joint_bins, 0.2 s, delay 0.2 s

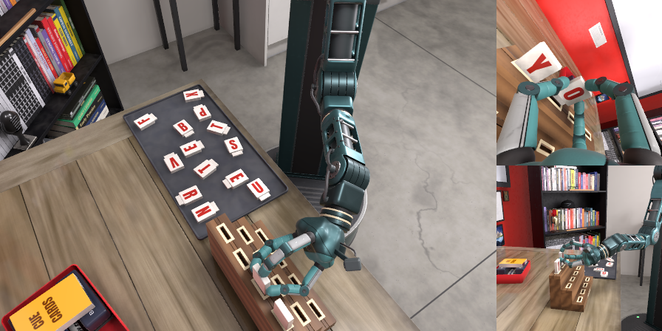R joints -4 16 83 -30 -35 100, 665 -107 942, 64 -77 -5, -65 -57 50, 34, tips 0 -27 152, 16 9 149, -27 15 151. Torso joints 664. Base. Camera 920 -97 1587, -60 -9 -79, -13 99 -1

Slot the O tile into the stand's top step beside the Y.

128 128 123 125 132 132 34 128 128 128 128 128 128 128 128 128 128 128 128 128
